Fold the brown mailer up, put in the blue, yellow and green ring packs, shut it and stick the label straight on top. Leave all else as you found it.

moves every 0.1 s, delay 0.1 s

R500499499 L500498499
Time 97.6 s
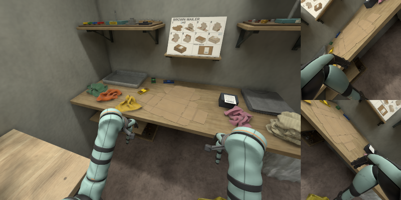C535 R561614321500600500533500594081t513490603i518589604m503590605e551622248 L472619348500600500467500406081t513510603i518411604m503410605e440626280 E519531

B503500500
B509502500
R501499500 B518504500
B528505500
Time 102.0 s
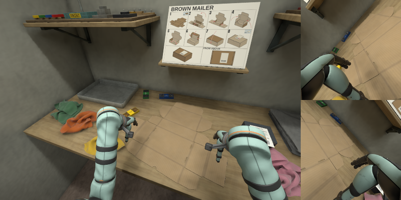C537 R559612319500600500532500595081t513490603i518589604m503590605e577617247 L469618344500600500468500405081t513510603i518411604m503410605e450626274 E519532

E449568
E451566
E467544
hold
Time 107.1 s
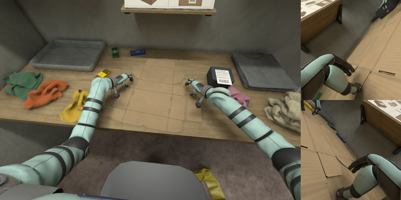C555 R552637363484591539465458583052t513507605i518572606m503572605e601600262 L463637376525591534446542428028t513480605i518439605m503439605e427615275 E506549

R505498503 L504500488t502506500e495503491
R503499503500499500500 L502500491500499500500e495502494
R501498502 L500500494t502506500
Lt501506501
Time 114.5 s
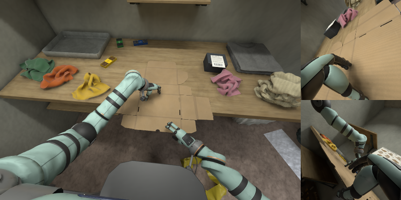C555 R520640302457574552452433557053t512507604i518572606m503572605e597612212 L499640355500600501417501444079t513507604i518415605m504415605e434608287 E506549

R502500518501500501500
R501490516500501500500 Lm500499501
R498481513498502498500
R495472511496503496500
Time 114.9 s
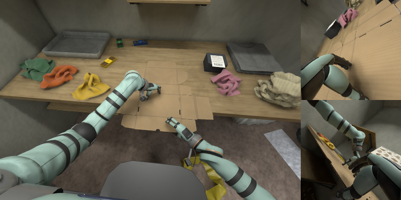C555 R520639308457573553454432557055t513504604i518572606m503572605e597613218 L499640355501600501418501443079t513507604i518415605m503415604e434608287 E506549

R490470513493504494500t499504500
R486471518490505493500t499506501 Lm501499501
R486475523488506492500t499508501
R487480526487506490500
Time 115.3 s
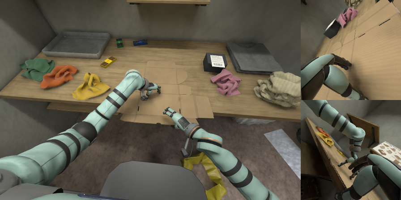C555 R516628315467583546452444568058t513502604i518572606m503572605e591617224 L499640356499600500418500443079t512507604i518415605m503415605e434608288 E506549

R488485528486505490500t498509501
R490489530486505491500t499508500
R492495531486505491500t499508500
R494500532486505491500t499510500 Lm501498501
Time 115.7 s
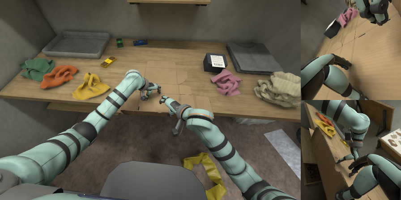C555 R513624326482594529452466581057t513503605i518572606m503572605e580620244 L499640355500600501418500443079t512507604i518415605m503415605e434608288 E506549

R496504527487504492500t499511500 Lt501499500
R498507521490503494500t499511500
R499508515492501495500t499511499
R500509511493500496500t499511499 Lm501499501
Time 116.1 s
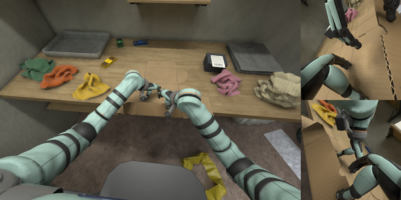C555 R512627337494599511453488588054t512506605i518572606m503572605e571616262 L499640355500600501418501443079t513506604i518415605m503414605e434608287 E506549

R500510509494500497500
R500511507495500497500
R500508504497500498500t500507500
hold
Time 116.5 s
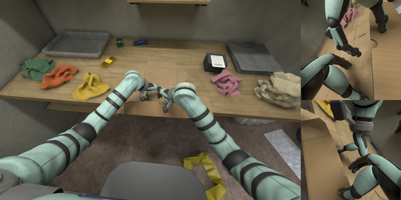C555 R512631339498600503453496588051t512509604i518572606m503572605e569614266 L499640355501600502418502443079t513506604i518415605m504414605e434608287 E506549

R505498493504500502500t501506500 Lm501501502
R511489481509500505500
R517486472511500506500t500503500 Lt500500499
R523490468510500505500t499500500
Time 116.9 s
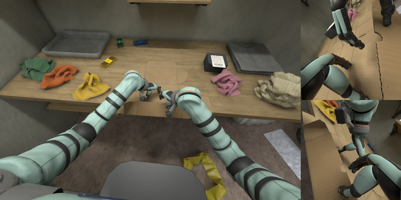C555 R515628334494599511454487588046t514513604i518572606m503572605e572616261 L499640355501600502418502443079t514506604i518415605m504414606e434608287 E506549

R528498468508500504500t499498501
R532505470506500504500t499497501 Lt499500501m500501501
R537511474506500503500t499496500
R539515479506500503500t499496500 Lt500501501
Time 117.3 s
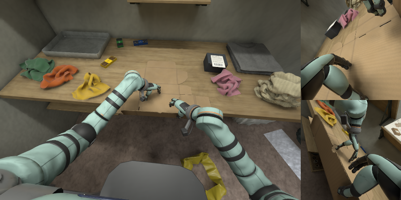C555 R527628321488597523455474586048t513511605i518572606m503572605e585618242 L499640355501600502418502443079t513506604i518415605m504414606e434609287 E506549

R538515488504500503500t500496500
R536513498503500501500t500497500
R525507510500500500500 Lm501500500
R512499522497500498500 Lt500501500
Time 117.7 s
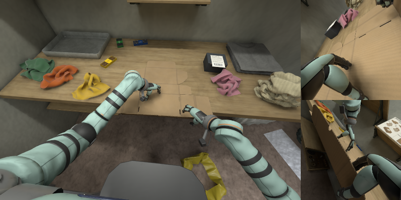C555 R543634318485595529456468584052t513507605i518572606m503572605e599613226 L499640355501600502418502443079t513506605i518415605m503415606e434608287 E506549

R502495529496500497500
R497495529496500498500
R491493526497500499500
R485491524498500499500
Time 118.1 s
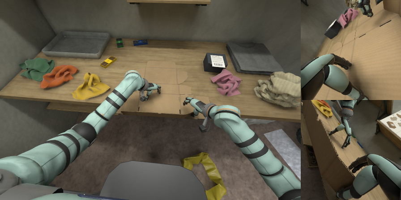C555 R544633330488597523455474585054t513505605i518572606m503572605e600610239 L499640355501600501418501443079t513506604i518415605m503415605e434608287 E506549

R479490520496500497500t500502500
R475491514493500496500t500503500 Lm501500502
R472492507490500495500
R470494501488500493500t500504500e474499533
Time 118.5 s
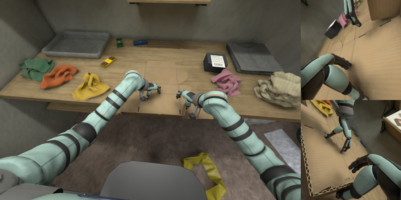C555 R534630337492599515454483587055t512505605i518572606m503572605e594610254 L499640355501600501418501443079t513506605i518415605m503415605e434608287 E506549

R471497495487500492500
R472500490486500492500t501503500
R475503486487500493500
R478506483488500494500t502502500
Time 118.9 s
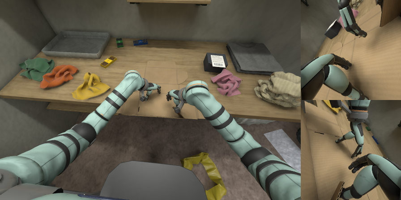C555 R522629334503600495453506588052t511508604i518572606m503572605e583609266 L499640355501600502418502443079t513506604i518415605m504415605e434608286 E506549

R486506487492501496500
R494502495t502500500
R497500508500498500500t502499500
R495501521501495501500t502499500 L500505499
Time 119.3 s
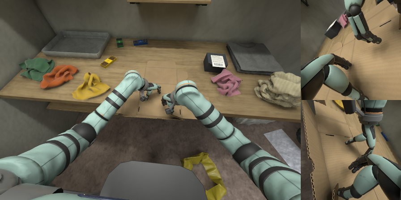C555 R517631330508599485454517587051t512509604i518572606m503572605e577609270 L499640355501600502418502443079t513506605i518415605m504414605e434608286 E506549

R503501527502491501500t502499500
R517501527501487501500t501499500
R520505520500488501500t501498500
R515509512500492500500t500498500 Lm500501501
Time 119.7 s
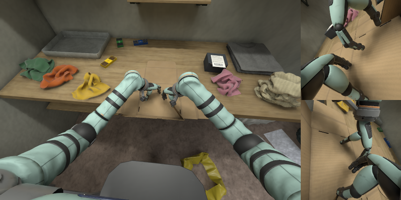C555 R521633341509599487441516579051t514508604i518572606m503572605e578604275 L499640355501600502418502443079t513507604i518415605m504415605e434608286 E506549

R508511506500496500500t499499500
R503512502
R501511500 Lm500500501
R500508499t499500500
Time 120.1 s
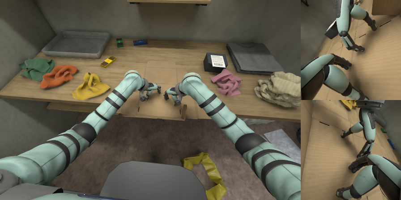C555 R523638343510599488437516576053t513507604i518572606m503572605e579604275 L499640355501600502418502443079t513507604i518415605m503415605e434608286 E506549

R500506499
hold
Rm500501500
hold
Rm500502500
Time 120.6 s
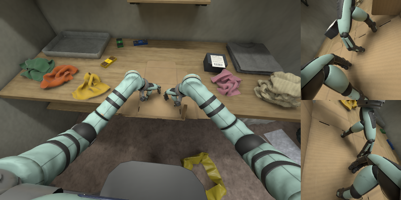C555 R523639344509599489437514576052t513507604i517571605m503571605e579605275 L499640355501600502418502443079t513507604i518415605m503414605e434608287 E506549

Ri501502500 Le491492509
L500505500e478481519
L500505500m501501501e473473525
Rm500502501 Le475468526
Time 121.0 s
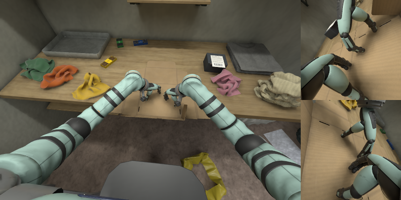C555 R523639344509599489437514576052t513507604i517571605m503571605e579605275 L499640355501600502418502443079t512507604i518415605m503415605e429605291 E506549

R501505499i501503501 Lm502500501e480465526
Le485462525
Lm502499501e490461524
Rm500503501 Le496460522
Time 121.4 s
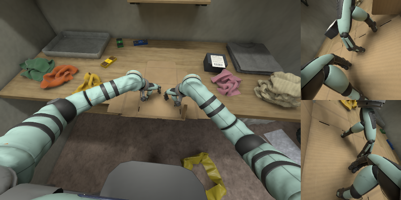C555 R523639344509599489437514576052t513507604i518571605m504571605e579605275 L499640355501600502418502443080t512507604i518415605m503415605e420590302 E506549

Le501460520
Ri501504500 Lt500499500e506460519
Le510461518
Lm501499501e514462515
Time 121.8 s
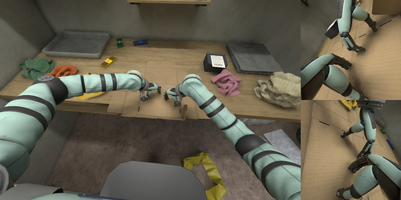C555 R523639344509599489437514576052t513507604i518571606m504572605e579604275 L499640356501600502418502443080t513507604i518415605m504415605e418572310 E506549

Le513473510
hold
L499505498t500498501
Ri501504500 Lm500498501
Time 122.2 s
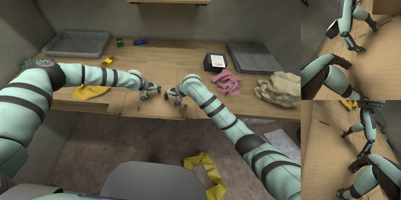C555 R523638344509599489437514576052t513507604i518571606m504572605e579605275 L499640356501600502418502443080t513507604i518415605m504415605e422561314 E506549

hold
Ri501505499m499503500 L500502498t500495500i500503500m500503501
L500493497t500491500i500509500m499510500
Rm499504500 L497484496t500489500i500511500m500512500
L487481493500501499500t500491500i500509500m500511500
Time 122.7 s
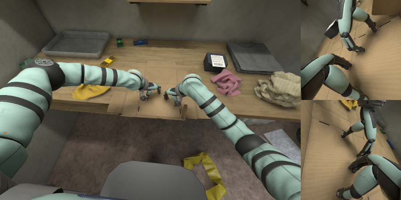C555 R523638343509599489437514576052t513507604i518571605m504571605e579604275 L499639355500600501418500443072t513502605i518419606m504417606e421560314 E506549

Ri501506501 L474485489502501496500t500489500i500506500m500503500
Rm499504501 L461490484503500494500t500499500i500501500m500502500
Rm499504502 L453493482504501493500t500495500i500503500m500502500
L449496481505501493500t500502500i500500499m500501500
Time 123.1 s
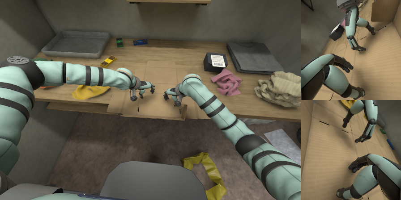C555 R523638343509599489437514576053t513507604i518572605m503573605e579604274 L488632350505600504417506444052t513491605i518428606m504426605e407556309 E506549

L449496480504501492500m500501500
Ri500506500m500503501 L450496480504501492500i500499500
L452497479504501493500
Ri500507500 L456499475504500493500
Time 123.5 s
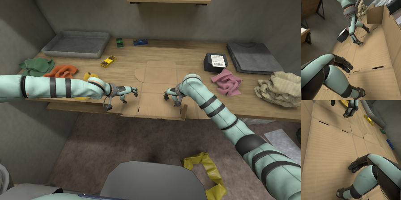C555 R523638343509599489437514576052t513507604i518571605m503572605e579604275 L467630342516598512418520446052t513493605i518428605m504428605e385556294 E506549

L462501471504500492500
L470504464504500492500
L478508458504499493500
Rm501503501 L485511455504499494500
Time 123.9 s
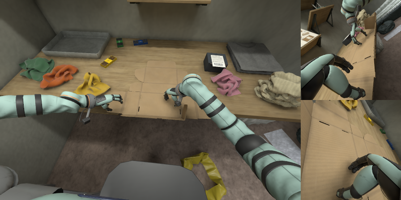C555 R523638343509599489437514576052t513507604i518571606m503572605e579604275 L450630330527595518421533448053t513493605i518428605m504428605e371556274 E506549

Ri500508499 L492512456504499494500
L502513465504498495500
L512512476503497496500
L520511488502497497500
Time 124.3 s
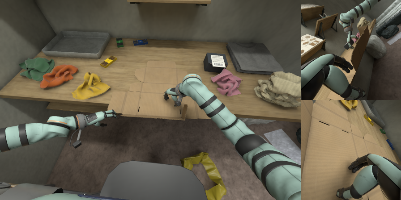C555 R524638344509599489437514576053t513507604i518573605m503573605e580604275 L447635312534591524425542448053t513493605i518428605m504428605e366568252 E506549

L524509499500496499500
L521502508497494503500
Ri500505500 L514494514495492506500
L508489518493490508500
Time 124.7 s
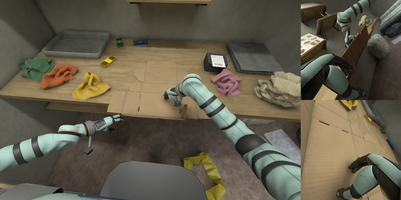C555 R523638344509599489437514576053t513507604i518573605m503572605e579604275 L456639311533590526429543443052t513493605i518428605m504428605e370583246 E506549

Rm501503501 L506486521491489510500
Ri500504500 L508487522491488510500
L512489522490487509500
L516489521490487509500
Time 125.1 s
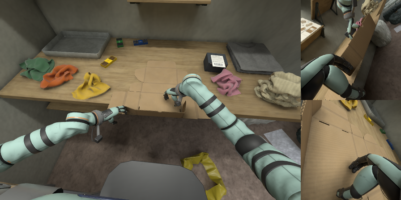C555 R523638344509599489437514576053t513507604i518573605m503572605e579604275 L459635319517597519435526428052t513493605i518428605m504429605e376590254 E506549

L520489519490487508500
Ri500503500m502503501 L525489515490487507500m499499500
L528488509490488507500m499498500e537509541
L530489503491490506500m500499500e537507537
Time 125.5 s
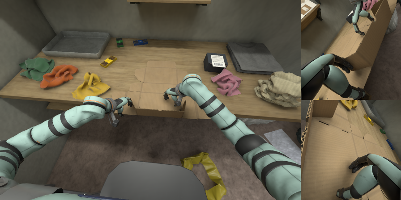C555 R523638344509599489437514576053t513507604i518573605m503572605e579604275 L467630327504600505450506414052t513493605i518429606m504428605e389598270 E506549

L531491497492492505500e538508529
Ri500503501 L530495491493494504500
Rm501503501 L528498486493495504500
L524503481493496503500
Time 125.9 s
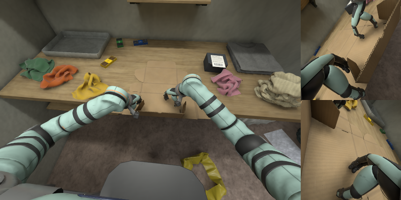C555 R523639343509599489437514576053t513507604i518573605m504572605e579605275 L480627326497600493461492408053t513493605i517429606m503427605e404602283 E506549

Ri499503500m500503501 L519505480494497503500
L511503488496499502500
Ri499502500 L506501497499500500500
Rm500502501 L513500502503501498500i501499500
